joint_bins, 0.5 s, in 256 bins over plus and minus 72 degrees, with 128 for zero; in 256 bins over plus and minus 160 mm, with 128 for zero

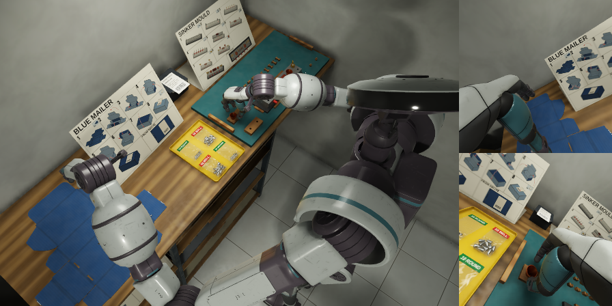R joints 19 44 -23 123 21 -82 45, 571 -269 71, 1 0 -100, 99 -12 1, 23, tips 21 27 153, 23 88 155, 8 54 93. L joints 46 43 -17 102 41 -89 21, 728 371 264, 0 0 -100, -100 0 0, 119, tips 21 13 152, 30 -130 154, 6 -130 154. Torso joints 566. Base. Camera 91 633 1342, 26 -47 -84, -86 -52 3

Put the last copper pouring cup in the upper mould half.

126 128 127 126 126 131 127 50 128 128 128 128 128 128 128 128 128 128 128 128 128 128 128 128 255 128 128 128 128 128 128 128 128 128 128 128 128 128
